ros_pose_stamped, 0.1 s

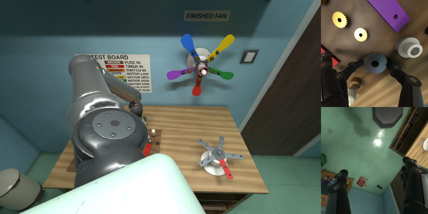R 522 -269 453, 0 0 -100, 0 100 0, 126, tips 0 -75 145, 23 74 147, 0 74 147, -23 74 147. L 222 652 26, 1 -1 -100, -11 99 -1, 54, tips 0 38 145, 23 -96 134, 0 -33 146, -23 -96 134. Base. Head 64 42. Camera 90 77 788, 32 66 -67, 90 -44 0
right_pose: {position: {x: 0.5216, y: -0.2694, z: 0.4530}, orientation: {x: 0.000, y: -1.000, z: 0.001, w: 0.001}}
right_gripper: {position: 0.1261}
right_thumb: {thumb_x: 0.0000, thumb_y: -0.0753, thumb_z: 0.1451}
right_index: {index_x: 0.0230, index_y: 0.0736, index_z: 0.1467}
right_middle: {middle_x: 0.0000, middle_y: 0.0736, middle_z: 0.1467}
right_ring: {ring_x: -0.0230, ring_y: 0.0736, ring_z: 0.1467}
left_pose: {position: {x: 0.2217, y: 0.6520, z: 0.0256}, orientation: {x: -0.053, y: 0.999, z: -0.005, w: 0.004}}
left_gripper: {position: 0.0538}
left_thumb: {thumb_x: 0.0000, thumb_y: 0.0380, thumb_z: 0.1448}
left_index: {index_x: 0.0230, index_y: -0.0964, index_z: 0.1341}
left_middle: {middle_x: 0.0000, middle_y: -0.0335, middle_z: 0.1460}
left_ring: {ring_x: -0.0230, ring_y: -0.0964, ring_z: 0.1341}
base: {forward: 0.0000, left: 0.0000, turn_left: 0.000}
head: {pan: 1.114, tilt: 0.739}

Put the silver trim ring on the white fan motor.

right_pose: {position: {x: 0.5216, y: -0.2693, z: 0.4530}, orientation: {x: 0.000, y: -1.000, z: 0.000, w: 0.001}}
left_pose: {position: {x: 0.2220, y: 0.6519, z: 0.0263}, orientation: {x: -0.053, y: 0.999, z: -0.006, w: 0.004}}
left_gripper: {position: 0.0388}
left_thumb: {thumb_x: 0.0000, thumb_y: 0.0304, thumb_z: 0.1439}
left_index: {index_x: 0.0230, index_y: -0.0893, index_z: 0.1387}
left_middle: {middle_x: 0.0000, middle_y: -0.0245, middle_z: 0.1447}
left_ring: {ring_x: -0.0230, ring_y: -0.0893, ring_z: 0.1387}
